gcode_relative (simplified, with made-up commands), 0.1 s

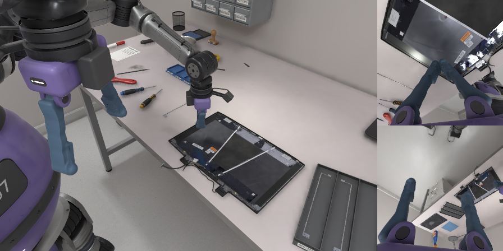R 372 61 379, 0 0 -100, 0 100 0, 100. L 387 495 55, 0 1 -100, 42 -91 0, 0. Camera 584 -139 613, -27 71 -65, 94 34 -1

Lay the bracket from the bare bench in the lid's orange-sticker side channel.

T2 G91 G1 X-15.8 Y15.1 Z0.6
